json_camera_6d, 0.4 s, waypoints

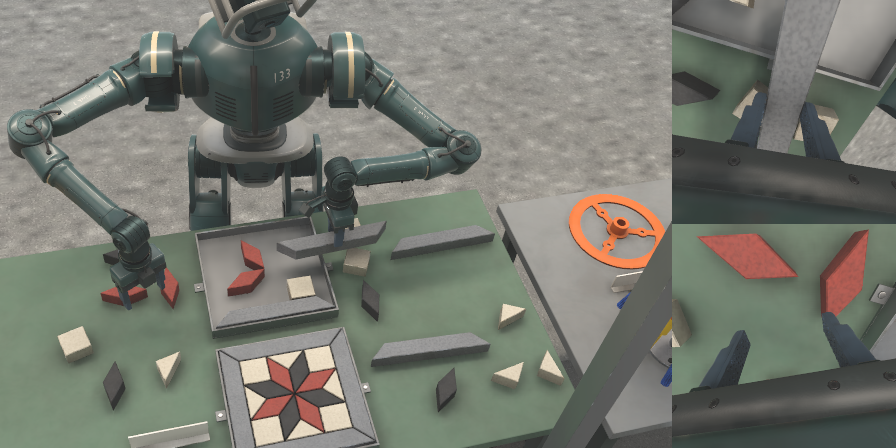R -433 157 1818, -5 65 76, 74 -48 46, 77. L -1 26 1936, -5 65 75, -29 -73 61, 38. Base. Camera 1584, 6 -65 -76
{"right": {"position": [-0.433, 0.157, 1.818], "rotation": [-0.666, -0.588, 0.459, 0.745, -0.484, 0.460], "gripper": 0.077}, "left": {"position": [-0.001, 0.026, 1.936], "rotation": [-0.955, 0.189, -0.229, -0.292, -0.732, 0.615], "gripper": 0.038}, "base": [0.000, 0.000, 0.000]}

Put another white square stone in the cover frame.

{"right": {"position": [-0.546, 0.215, 1.766], "rotation": [-0.556, -0.647, 0.521, 0.830, -0.394, 0.395], "gripper": 0.077}, "left": {"position": [-0.154, -0.007, 1.956], "rotation": [-0.965, 0.158, -0.208, -0.255, -0.740, 0.622], "gripper": 0.025}, "base": [0.000, 0.000, 0.000]}
